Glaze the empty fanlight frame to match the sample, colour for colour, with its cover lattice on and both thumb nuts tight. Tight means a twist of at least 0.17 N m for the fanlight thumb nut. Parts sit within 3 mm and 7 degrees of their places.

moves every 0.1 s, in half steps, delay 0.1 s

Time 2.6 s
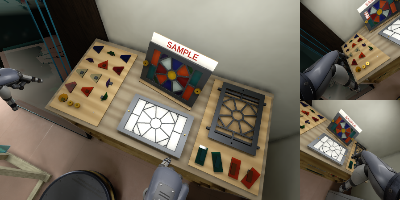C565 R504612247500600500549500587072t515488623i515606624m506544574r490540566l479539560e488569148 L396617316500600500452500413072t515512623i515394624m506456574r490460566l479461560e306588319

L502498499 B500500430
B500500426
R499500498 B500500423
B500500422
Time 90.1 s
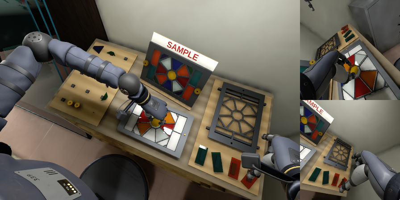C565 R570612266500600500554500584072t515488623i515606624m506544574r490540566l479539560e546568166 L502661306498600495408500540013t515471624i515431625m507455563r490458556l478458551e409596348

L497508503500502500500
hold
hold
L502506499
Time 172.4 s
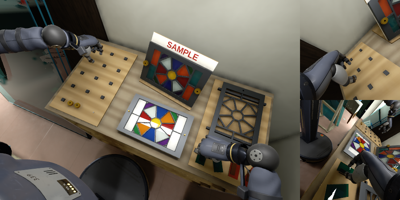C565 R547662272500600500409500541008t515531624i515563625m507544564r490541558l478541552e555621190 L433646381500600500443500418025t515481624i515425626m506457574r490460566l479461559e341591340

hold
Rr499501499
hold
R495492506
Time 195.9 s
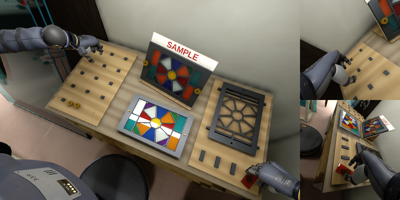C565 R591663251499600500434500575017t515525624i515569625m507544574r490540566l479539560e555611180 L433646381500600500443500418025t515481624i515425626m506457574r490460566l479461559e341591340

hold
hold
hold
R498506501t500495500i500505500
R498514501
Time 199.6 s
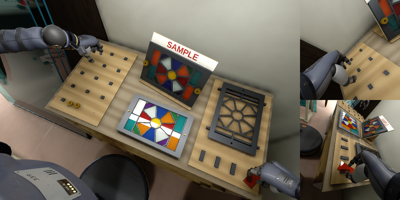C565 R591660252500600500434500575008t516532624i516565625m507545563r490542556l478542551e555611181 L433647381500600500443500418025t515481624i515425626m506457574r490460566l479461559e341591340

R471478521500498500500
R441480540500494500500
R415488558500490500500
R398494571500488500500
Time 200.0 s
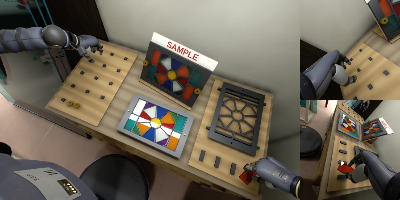C565 R584657256500600500433500574008t516532624i516565625m507545563r490542556l478542551e555610180 L433646381500600500443500418025t515481624i515425626m506457574r490460566l479461559e341591340

R389496578500486500500e503522524
R387498579501486502500e505528538
R387498579501488502500e504536551
R386498579501488502500e503540562
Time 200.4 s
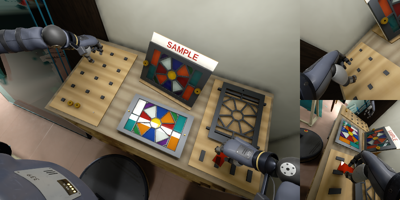C565 R561656272500600499426501567008t516532624i516565625m507545563r490542556l478542551e556615185 L433647381499600500443500418025t515481624i515425626m506457574r490460566l479461559e341591340

R386498579501486502500
R387500579500486500500 L500500500
R387500579500488500500
R387498579501488502500
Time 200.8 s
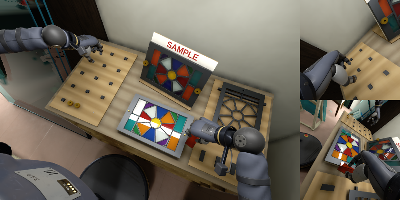C565 R536656289500600498419501559008t516532624i516565625m507545563r490542556l478542551e555624201 L433646381499600500443500418025t515481624i515425626m506457574r490460566l479461559e341591340

R387498577502486501500
R387500577502486501500
R387502579500488500500
R391502576500488500500
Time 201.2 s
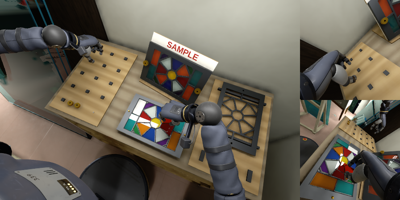C565 R512656306499600499414500551008t516532624i516565625m507545563r490542556l478542551e551631223 L433647381499600500443500418025t515481624i515425626m506457574r490460566l479461559e342591340

R396504572501488502500
R412508561501490502500
R429514548502492499500
R458524529
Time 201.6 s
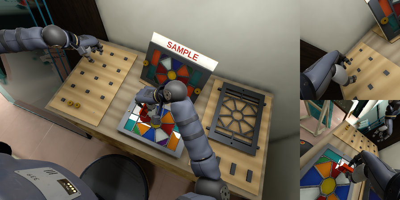C565 R489658321499600498410500543008t516532624i516565625m507545563r490542556l478542551e541634245 L433647381500600500443500418025t515481624i515425626m506457574r490460566l479461559e342591340

R484530511502498501500
R498520501
R502508499
hold
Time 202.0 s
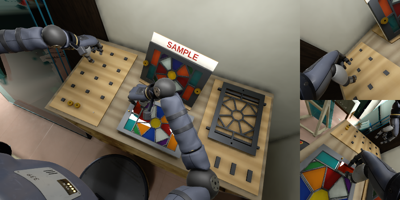C565 R483663325499600498409500541008t516532624i516565625m507545563r490542556l478542551e536636249 L433647381500600500443500418025t515481624i515425626m506457574r490460566l479461559e341591340

R500500500
hold
R500504500
R500510500
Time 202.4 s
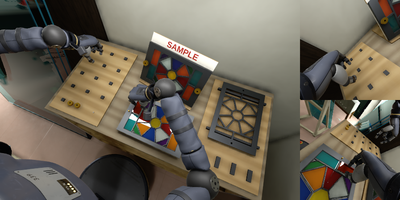C565 R484663325499600499409499541008t516532624i516565625m507545563r490542556l478542551e536636249 L433647381500600500443500418025t515481624i515425626m506457574r490460566l479461559e341591340

R500512500
R500510500
R500508500
hold
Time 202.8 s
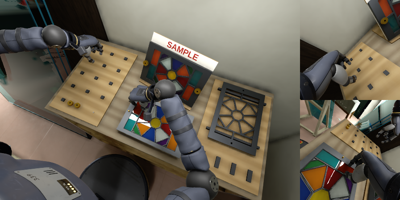C565 R484665325499600499409499541008t516532624i516565625m507545563r490542556l478542551e536637248 L433647381500600500443500418025t515481624i515425626m506457574r490460566l479461559e341591340

hold
hold
Rt500507497i501493498l500500501
Rt500501499i500497499m500499505r500498502
Rt500494500i500502500m500498508r500498507l501499504
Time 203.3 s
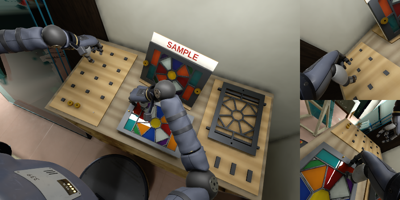C565 R484666325499600499409499541008t515532624i516565625m507545563r490542556l478542551e536637248 L433647381500600500443500418025t515481624i515425626m506457574r490460566l479461559e341591340

Rt500492501i500504501m500500506r500499509l501498505
Rm500500503
Ri499503501m499500502
R500498500m499500502r500500501l500500502
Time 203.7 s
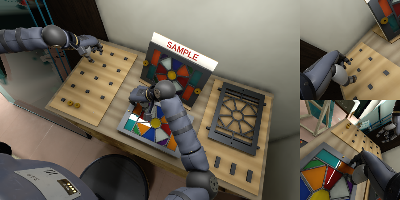C565 R484666325499600499409499541015t515526624i516567625m507544570r490540565l479540556e536637248 L433647381500600500443500418025t515481624i515425626m506457574r490460566l479461559e341591340

R500496500i499503500m500500502
R498486501t500499500i499503500m500500502l500500502
R499472498m500500502
R500464500i500499500m500500502
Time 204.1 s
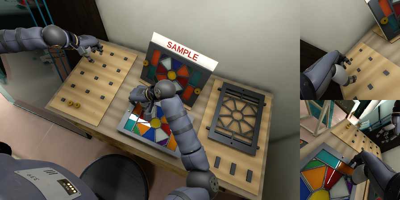C565 R484664325499600499409499541017t515524624i515570625m506544573r490540566l478540558e536637248 L433647381500600500443500418025t515481624i515425626m506457574r490460566l479461559e341591340

R500464500i500499500l501499501
R500474500
R500488500
hold
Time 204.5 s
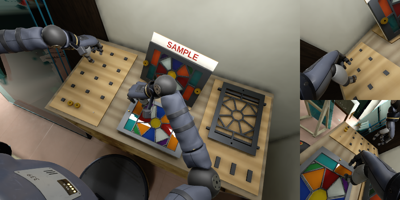C565 R484657325499600499409499541017t515524624i515570625m506543574r490540566l479539559e537634250 L433647381500600500443500418025t515481624i515425626m506457574r490460566l479461559e341591340

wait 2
Rt500499500i500501500
Rt500492502i500510502
Rt500479502i500521502
Rt500472500i500529499
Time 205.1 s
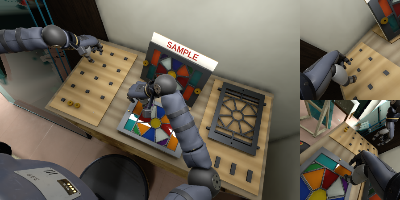C565 R483657325499600499409499541026t515519626i515576627m506543574r490540566l479539560e537634250 L433647381500600500443500418025t515481624i515425626m506457574r490460566l479461559e341591340

Rt500473497i500525496
hold
hold
Rt500497499
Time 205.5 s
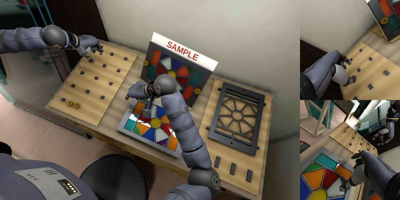C565 R484657325499600499409499541070t515490624i515605624m506543574r490540566l479539560e537634250 L433647381500600500443500418025t515481624i515425626m506457574r490460566l479461559e341591340

hold
hold
R511486495500506500500t500510501i500488502
R527474486500512500500t500516501i500482498e524484481
R558476471499526498500t500515498i500484496
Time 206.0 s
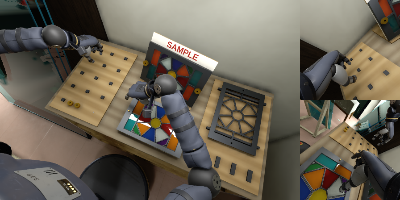C565 R484656325499600499410499543068t515490624i515603624m506543574r490540566l479539560e538634250 L433647381500600500443500418025t515481624i515425626m506457574r490460566l479461559e341591340

R588486458499538498500t500511493i500487486
R611492453500546500500t501512485i502489485
R622494454500550500500t501510485i501496492
R628498459500552500500t500504491i501497495
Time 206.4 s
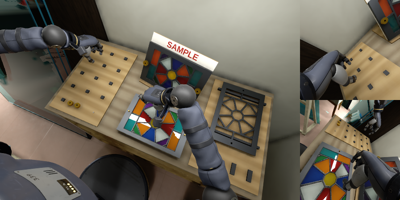C565 R502652317499600499423500564036t516510617i515579612m506543574r490540566l479539560e547631235 L433647381500600500443500418025t515481624i515425626m506457574r490460566l479461559e341591340

R627498465499552498500t499500499i499500500
R629498471499552498500t499502501i500497499m500500499r500500499l500500499
R630500475499552498500t500501500i500501500m499500500r500500501l499500500
R632502480499552498500t500504498i500497499m500500499r500500499l500500499
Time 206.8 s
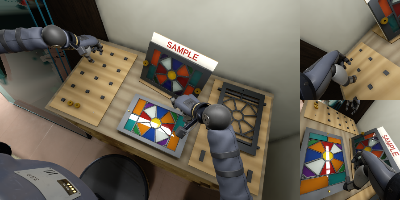C565 R530652310499600499454500589031t515515609i516577609m506544574r490540566l479539559e554628215 L433647381500600500443500418025t515481624i515425626m506457574r490460566l479461559e341591340

R633500486499550498500t501501497i500500499m500500501r500500501l500500501
R633500491499548498500t500501500i500497499m501500500r500500499l501500500
R632500495499548498500t500500499i500501500r500500501
R632502501499548498500
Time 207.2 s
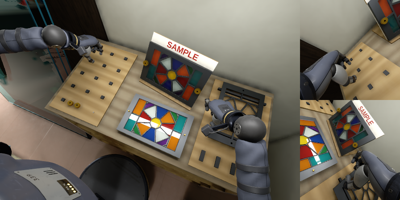C565 R559652306500600499490501600027t516517607i516576607m506543574r490540566l479539559e556624207 L433647381500600500443500418025t515481624i515425626m506457574r490460566l479461559e341591340

R633506505501548498500m499500500
R626512511501546498500
R616520512501540498500
R587534512501530498500
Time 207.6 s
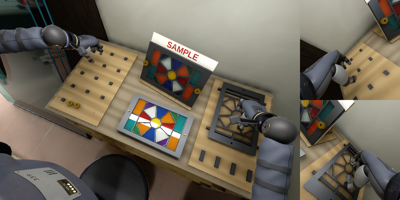C565 R587653307499600499526501597028t516518606i516577608m506543574r490540566l479539559e556622211 L433647381500600500443500418025t515481624i515425626m506457574r490460566l479461559e341591340

R555548509499518498500
R524550505499508498500
R505540503
R498524501
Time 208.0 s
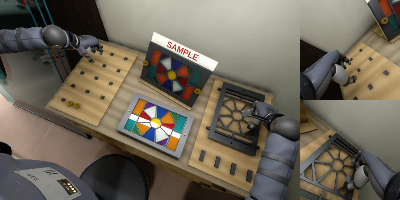C565 R601662309499600500540501591028t516518606i516577608m506543574r490540566l479539559e555624217 L433647381500600500443500418025t515481624i515425626m506457574r490460566l479461559e341591340

hold
hold
hold
hold
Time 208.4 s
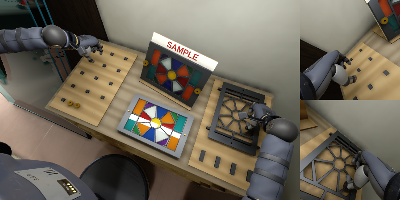C565 R600665309500600500540500591028t516518606i516577608m506543574r490540566l479539559e555625217 L433647381500600500443500418025t515481624i515425626m506457574r490460566l479461559e341591340

hold
Lt500503501i501496501m500500505
Lt500513502i502488502m499495523
Lt500523500i505478500m498472543
Lt500525498i506476498m499448543
Lt500519497i506484497m500449525
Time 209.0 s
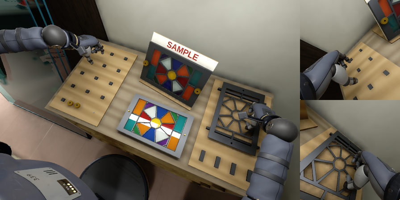C565 R600665309500600500540500592028t516518606i516577608m506543574r490540566l479539559e555625217 L433647381500600500443500418047t515493626i517412627m505451600r490460566l479461559e341591340

Li504491498m502464507
Lm502483500
hold
hold
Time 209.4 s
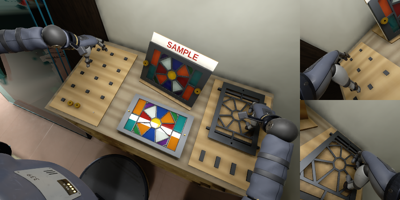C565 R600665309500600500540500592028t516518606i516577608m506543574r490540566l479539559e555625217 L433647381500600500443500418096t515512623i523394624m506396625r490460566l479461559e341591340

hold
R500512506 Lt500488501i500507501m500508500
R500524513 Lt500483501i500512501m500513500
R499528511e496504509 Lt500485501i500513501m500513501
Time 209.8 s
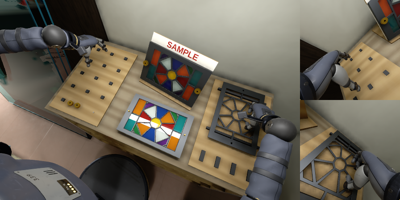C565 R600667310500600500540500592028t516518606i516577608m506543574r490540566l479539559e554626217 L433646381500600500443500418092t515506624i523399625m506399625r490460566l479461559e341591340

R499526504e499502502 Lt500487500i500511500m500513500
R500518500 Lt500487500i500511500m500512500
R499512498 Lt500487500i500510500m500512500
Lt500489500i500511500m500512500
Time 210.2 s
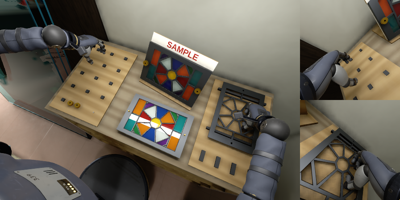C565 R600672311500600500540500592028t516518606i516577608m506543574r490540566l479539559e554627219 L433647381500600500443500418057t515488624i523415626m506415625r490460566l479461559e341591340

R500502500 Lt500498500i500511500m500510500
Lt500498500i500505500m500505500
Lt500498500i500504500m500503500
Lt500501500i500501500m500501500
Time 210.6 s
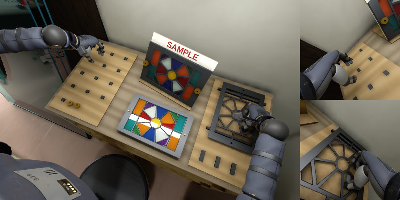C565 R600672311500600500540500592028t516518606i516577608m506543574r490540566l479539559e554627219 L433647381500600500443500418040t515481624i523426626m506426625r490460566l479461559e341591340

Rt501505500i501495500 Lt500497499i500504499m500503499
Lt500499500i500502500m500501500
Ri501495500 Lt500494499i500503499m500502499r500500499
Ri500495500 Lt500499500i500499500m500499500r501500500
Rt500501500i500495500 Lr500500501
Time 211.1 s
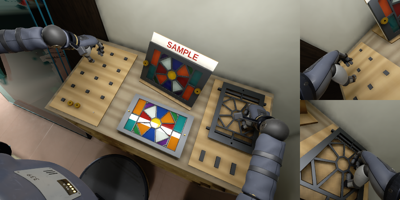C565 R600672311500600500540500592021t517522606i517572608m506543574r490540566l479539559e554627219 L433647381500600500443500418035t515478624i523429625m506429625r490460566l479461559e341591340

Rt500501500i499500500 Lm500499501
Rt500501499i501496498m501500499r500500499
Rt500506498i501491496m501500497r500500497l500500498
Rt501511496i503487494 Lr500500499
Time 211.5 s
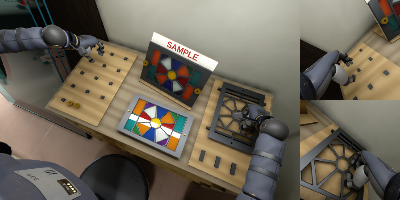C565 R600672311500600500540500592018t517523606i517569607m506543574r490540566l479539559e554627219 L433647381500600500443500418035t515478624i523428625m506428625r490460567l479461559e341591340

Rt501511497m500500497r500500497l501500497
R501500498501500502500t501514496i502488496m500500497r500500497
R502498499504500507500m500500497r500500497l501501498
R502496499508500512500i501487496m500500497r500500497l500500498
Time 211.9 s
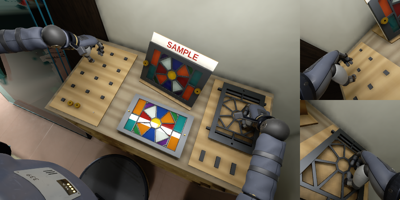C565 R600672311499600500540500592013t517527605i518565606m507544569r490540562l479539556e554627219 L433647381500600500443500418035t515478624i523428625m506428626r490460566l479461559e341591340

R504496499512500521500t500509497i501490497m500500497r500500497l500500498
R504494499517500528500t501506497i501492497m500500497l500500498
R502494499518500532500t501503498i501496499m500501498r500501499l500501499
R500492500517500530500t501501498i500497499m500500501r499502500l500501500
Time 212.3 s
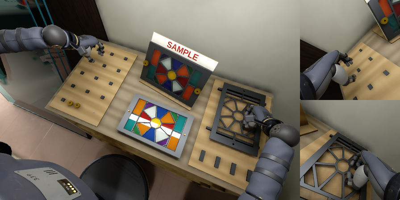C565 R600671311482598510541498591012t516527607i517565608m507544566r490540559l479540553e553627220 L434647381500600500443500418035t515478624i523428625m506428626r490460566l479461559e341591340

R500486500516500527500m500500503r499501502l500500502
R500478500512500519500
R500468500505500511500
R499466498t502503498i501496498m500500501r500500501
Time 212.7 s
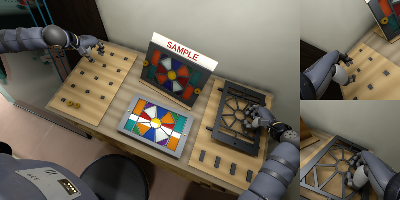C565 R600668311466592519541497591013t516526607i517565608m507544568r490541561l478540555e553627223 L434647381499600500443500418035t515478624i523428625m506428626r490460566l479461559e342591340

R499478498
Rt502504498i501494498
R500496500
Rt501505497i501493497m500500499r500501499
